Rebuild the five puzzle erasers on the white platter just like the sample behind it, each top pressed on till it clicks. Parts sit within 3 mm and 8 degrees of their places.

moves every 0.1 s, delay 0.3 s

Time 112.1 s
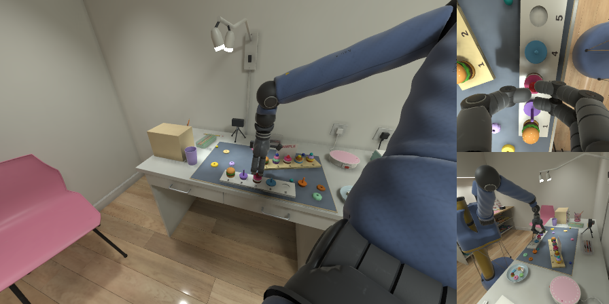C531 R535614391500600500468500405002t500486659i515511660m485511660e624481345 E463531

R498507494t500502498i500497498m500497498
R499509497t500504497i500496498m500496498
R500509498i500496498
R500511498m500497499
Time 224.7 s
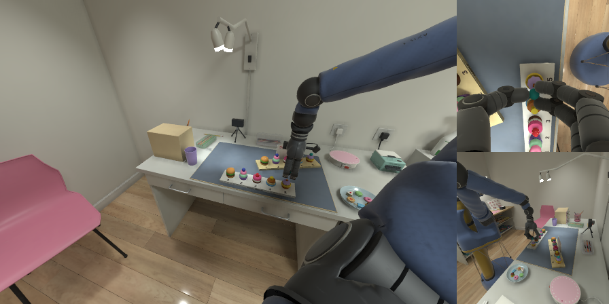C531 R568611380500600500463500407007t500483659i515512660m485512660e640473314 E463531

hold
hold
hold
R500501498e498500502
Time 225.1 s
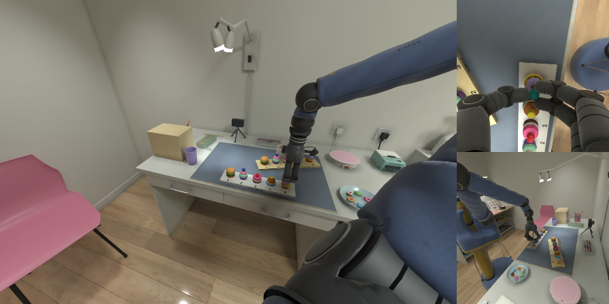C531 R567614380500600500468500405007t500483659i515512660m485512660e640475316 E463531

R500503498e499501503
R500505499
R500505499
R500505499
R500504498
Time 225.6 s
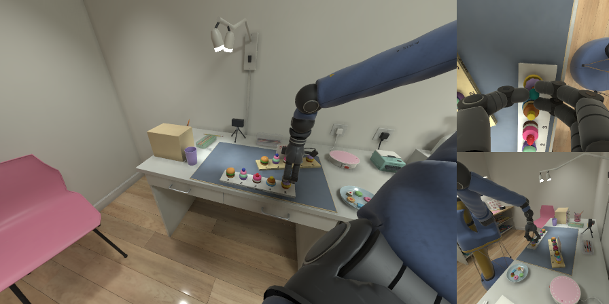C531 R567616380500600500468500405007t500483659i515512660m485512660e640474317 E463531

Rt500501500i500500501m500499500
Rt500499500i500501500m500501500
Rt500498500i500502500m500502500
Rt500496500i500504500m500504500
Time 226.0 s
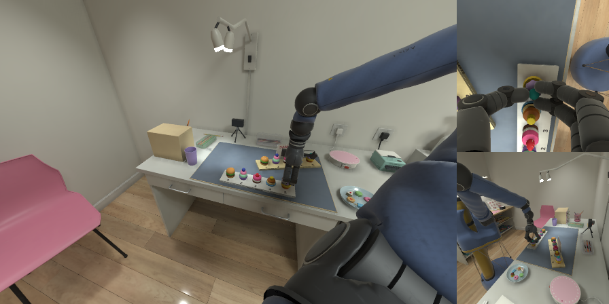C531 R567618380500600500468500405007t500483659i515512660m485512660e640476318 E463531

Rt500495500i500505500m500505500
Ri500507500m500506500
Rt500499500m500505500
hold
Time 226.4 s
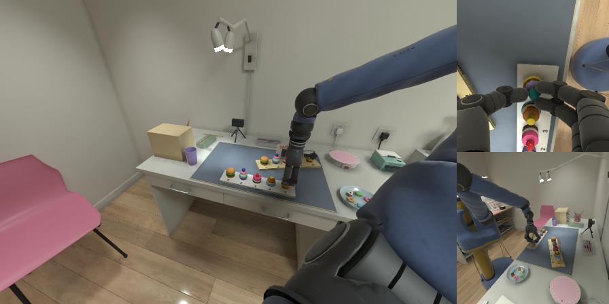C531 R567618380500600500468500405012t500480659i515514660m485515660e640476318 E463531

hold
hold
R499494499
R499490499
R500487499
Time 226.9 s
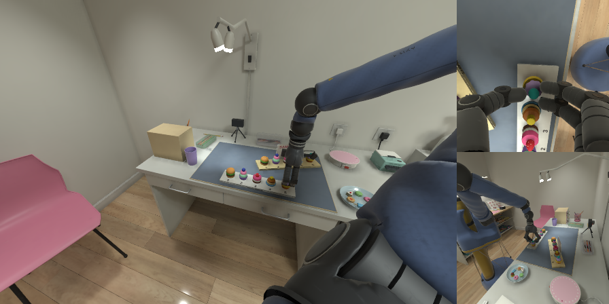C531 R567618380500600500468500405020t500478659i515520660m485520660e640476318 E463531

R500487499
R500490499
hold
hold
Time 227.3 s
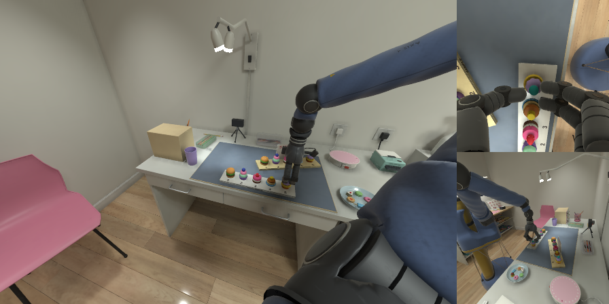C531 R567614380500600500468500405020t500478659i515520660m485521660e640475317 E463531

hold
Rt500507500i500495500m500495500
hold
Ri500495500m500495500
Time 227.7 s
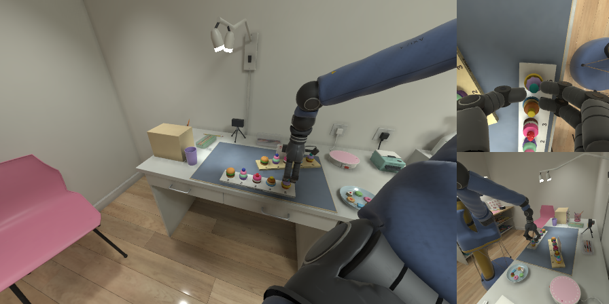C531 R567613380500600500468500405020t500478659i515520660m485521660e640474315 E463531

Rt500504500i500495500m500495500
Rt500503500i500495500m500495500
Rt500503500i500495500m500495500
Rt500504500i500495500m500495500
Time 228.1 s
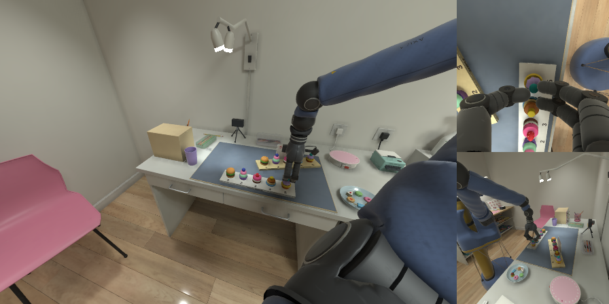C531 R567613380500600500468500405008t500485659i515516660m485516660e640474315 E463531

Rt500504500i500495500m500495500
R499500497t500501500i500499500m500499500
R498503493t500501499i500498499m500498499
R497506493t500503497i500497498m500496498
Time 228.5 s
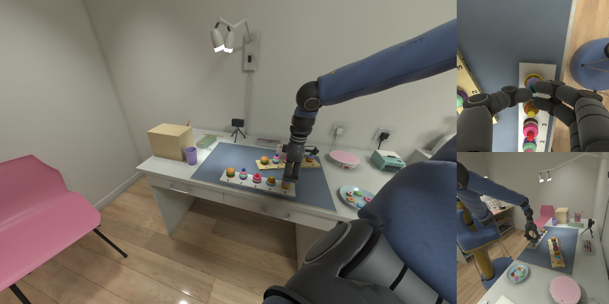C531 R567613380500600500468500405000t500489659i515510660m485510660e640474315 E463531

R498508496t500505497i500496498
R499509498
R500511498m500498499
R500513498t500501502
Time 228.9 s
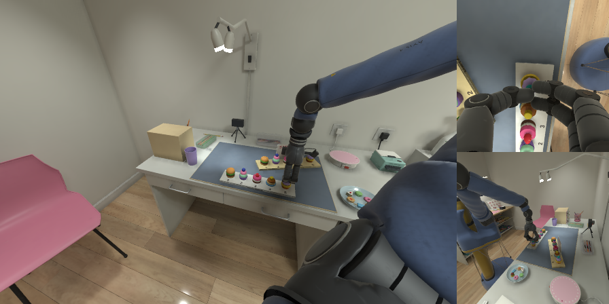C531 R567615378500600501468500405000t500492657i515507659m485507659e640474316 E463531

R500514497
R500516496
R500518496
R500519496t500501504
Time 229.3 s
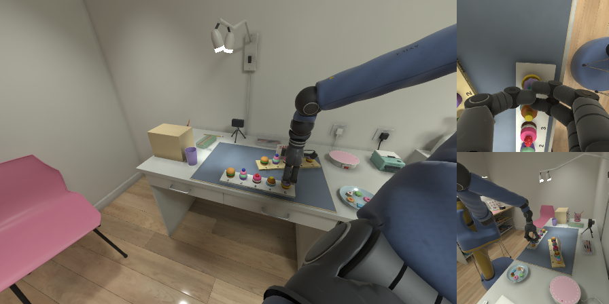C531 R567617379500600501468501405000t500493653i515506658m485506658e641476318 E463531

R500519495
R499519495
hold
hold
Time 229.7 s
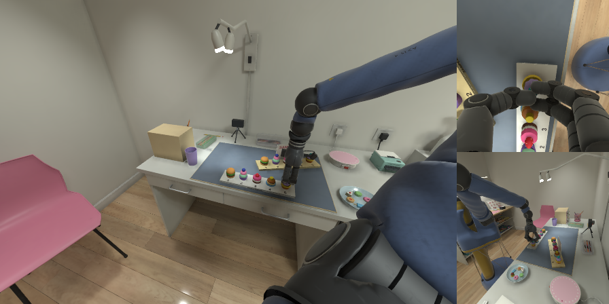C531 R567618380500600502468502405000t500494650i515505657m485505657e641477319 E463531

hold
hold
R500508494
R499500494
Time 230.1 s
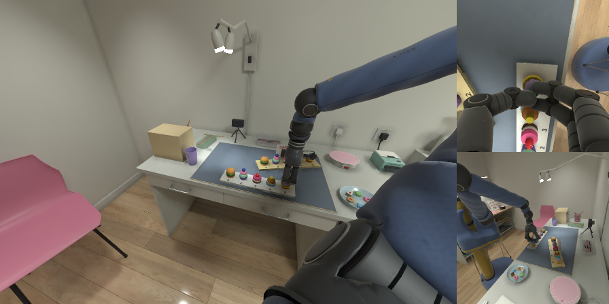C531 R567618380500600501468501405000t500494649i515506657m485505657e641477319 E463531

R499493495
R499488497t500499504m500499500
R499485498t500492508i500506504m500507504
R499483498t500476514i500522510m500523510e496490492
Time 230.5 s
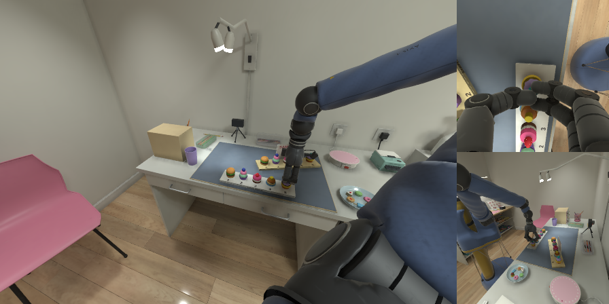C531 R567616379500600500468500405000t500495652i515506659m485506659e641476318 E463531

R499477499t500466515i500529510m500532512
R498469500t500471509i500530509m500530509
R493461502
R487457504e503501495
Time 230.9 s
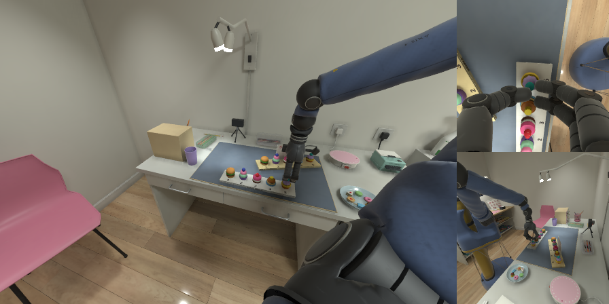C531 R566611378500600500468500405015t500481664i515518666m485518666e640473314 E463531

R478460507m500503500e499505508
R471468511
R463477514t500498500
R458485515
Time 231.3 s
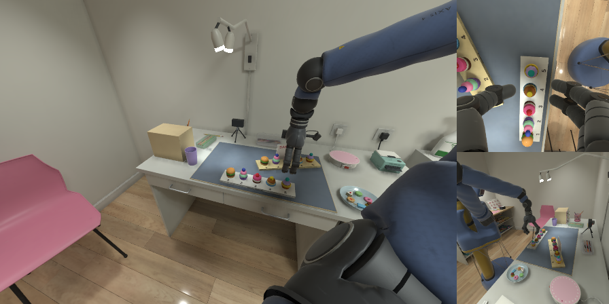C531 R563594380500600501468501405061t500458671i515541672m485542672e639468308 E463531

R462492513
R471494511
R482495506
R489497503
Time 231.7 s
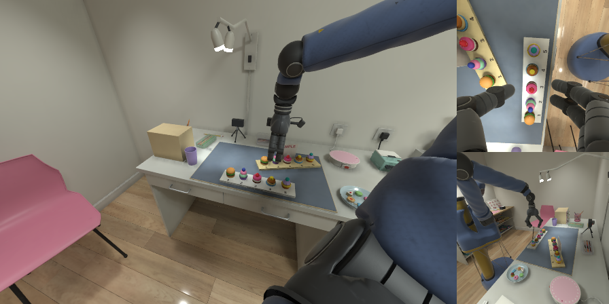C531 R547586386500600500468500405063t500456670i515542672m485543672e630464317 E463531

hold
hold
hold
hold
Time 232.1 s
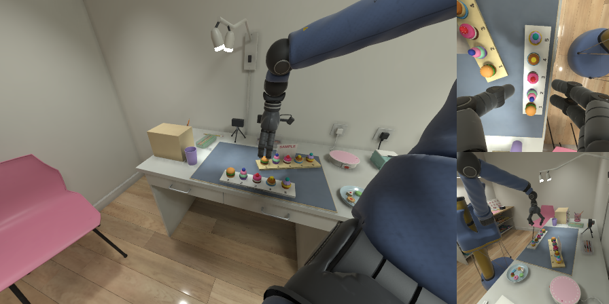C531 R540584389500600500468500405064t500456670i515542672m485543672e624462323 E463531

hold
hold
hold
hold
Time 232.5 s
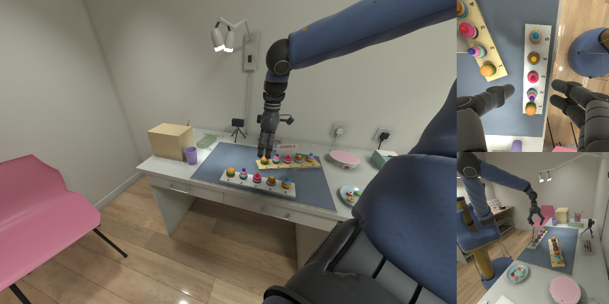C531 R540585389500600500468500405064t500456670i515542672m485543672e624462323 E463531

hold
hold
hold
hold
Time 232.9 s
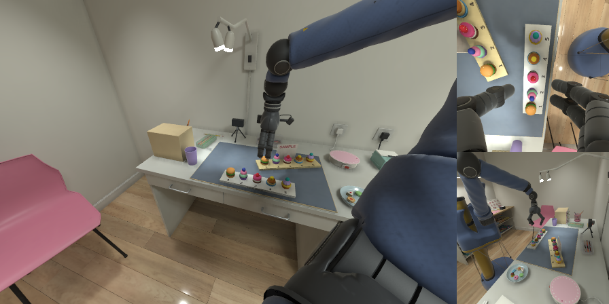C531 R540585389500600500468500405064t500456670i515542672m485543672e624462323 E463531

hold
hold
hold
hold
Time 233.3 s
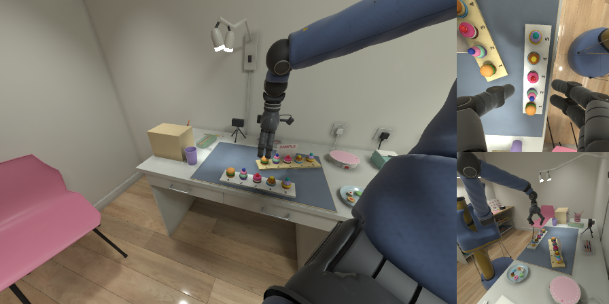C531 R540585389500600500468500405064t500456670i515542672m485543672e624462323 E463531

done
